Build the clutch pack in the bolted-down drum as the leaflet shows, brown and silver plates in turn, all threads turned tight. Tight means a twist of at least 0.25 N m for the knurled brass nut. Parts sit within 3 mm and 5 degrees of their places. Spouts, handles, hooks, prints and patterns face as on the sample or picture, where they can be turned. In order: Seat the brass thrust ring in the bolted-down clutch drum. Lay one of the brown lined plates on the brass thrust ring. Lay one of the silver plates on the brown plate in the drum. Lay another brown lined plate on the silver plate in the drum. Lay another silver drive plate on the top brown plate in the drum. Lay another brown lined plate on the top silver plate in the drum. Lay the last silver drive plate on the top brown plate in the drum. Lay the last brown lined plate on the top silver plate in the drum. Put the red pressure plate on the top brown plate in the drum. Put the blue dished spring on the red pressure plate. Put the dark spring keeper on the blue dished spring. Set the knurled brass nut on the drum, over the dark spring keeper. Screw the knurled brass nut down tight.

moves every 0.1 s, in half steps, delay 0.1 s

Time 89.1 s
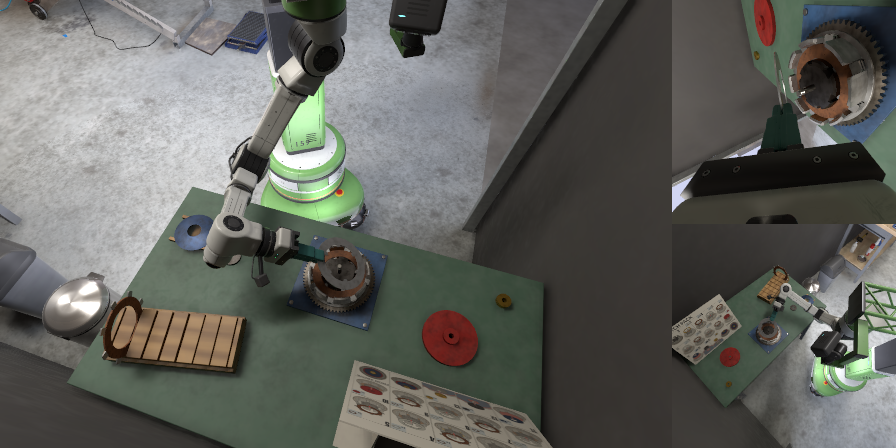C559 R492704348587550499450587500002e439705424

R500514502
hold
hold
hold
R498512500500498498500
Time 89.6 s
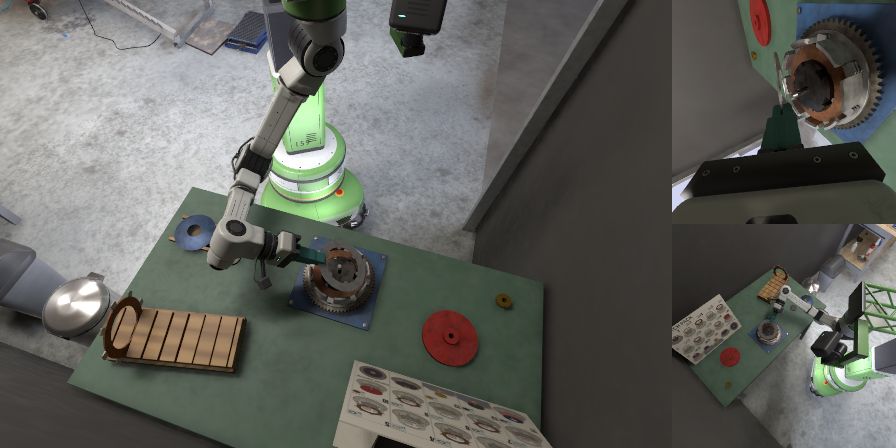C559 R492708348587550500450587500002e440707426

R498524500500496498500
R500526500
R500518500
R500510500
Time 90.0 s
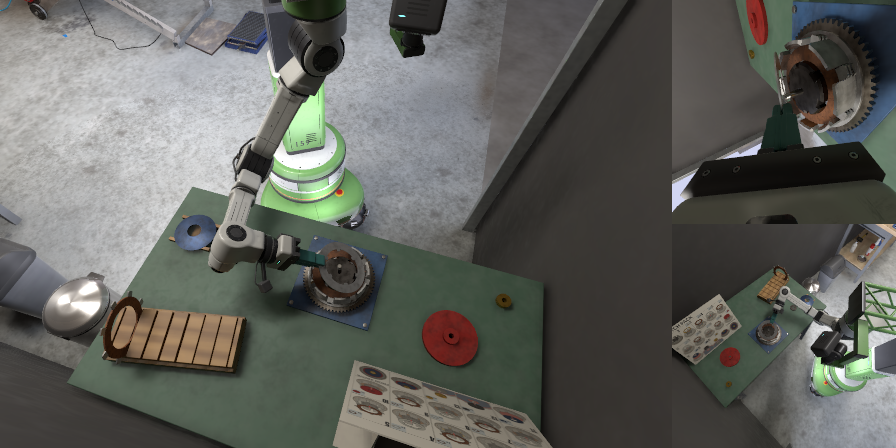C559 R492711348587550501450587499002e441708426

hold
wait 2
R500498500500500500514
hold
hold
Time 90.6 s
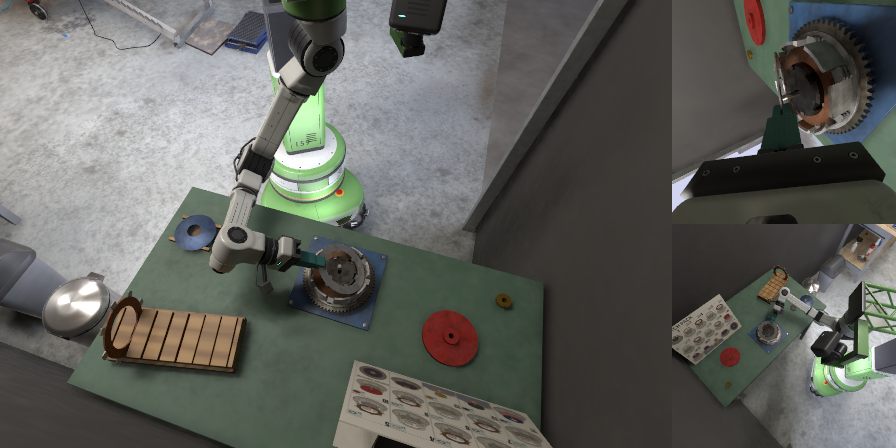C559 R492713348587550501450587499002e441708426

hold
hold
hold
R492500500
